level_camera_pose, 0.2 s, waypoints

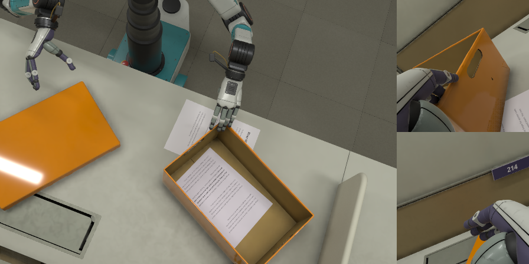R -305 1206 577, 50 53 -69, -79 -5 -61, 93, tips 15 -10 122, 21 103 119, 4 105 123, -13 105 119, -28 101 98. L 198 1402 559, -12 96 -27, 18 29 94, 93, tips 15 10 122, 30 -124 108, 2 -112 121, -11 -111 117, -27 -106 95. Camera 2278, 9 94 33, 100 -9 0
R424802394550553431421495439093t500500500i500500500m500500500r500500500l500500500 L550850390488596473518529594093t500500500i500500500m500500500r500500500l500500500

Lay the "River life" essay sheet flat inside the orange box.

R424802394550553432421495439093 L557865395490598482517519597093i492525512m502509502r498505502l498505503
